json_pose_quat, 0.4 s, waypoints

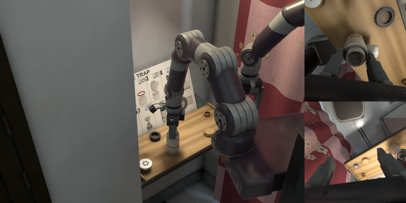R 283 49 332, 0 0 -100, 0 100 0, 94. L 434 280 122, 1 0 -100, 94 -34 0, 53. Base. Camera -700 585 1182, 78 -15 -61, -21 -98 -2
{"right": {"position": [0.283, 0.049, 0.332], "rotation": [0.001, 0.000, -1.000, 0.001], "gripper": 0.094}, "left": {"position": [0.434, 0.280, 0.122], "rotation": [0.000, 0.818, 0.575, 0.004], "gripper": 0.053}, "base": [0.000, 0.000, 0.000]}

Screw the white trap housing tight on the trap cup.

{"left": {"position": [0.433, 0.280, 0.154], "rotation": [0.002, 0.768, 0.640, 0.003]}}
